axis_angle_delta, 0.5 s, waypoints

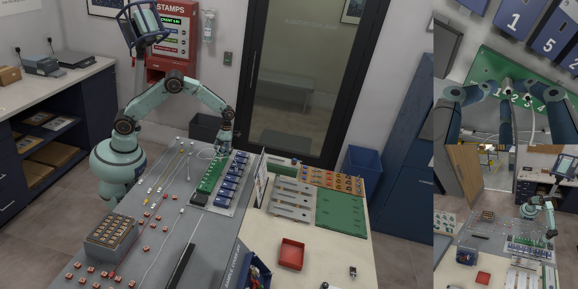R 512 167 956, 0 -13 -99, 0 -99 13, 27, tips 0 -21 146, 19 10 147, -18 11 146. Base. Camera 885 -1425 2023, -21 82 -53, 95 30 8

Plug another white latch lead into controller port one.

position: 0.1 -0.2 0.6; rotation: 1.00 -0.03 0.00 7.4; gripper: 1.0; thumb: 0.0 0.8 0.0; index: -0.9 -0.5 0.0; middle: 0.7 -0.5 0.0
base: 0.0 0.0 0.0
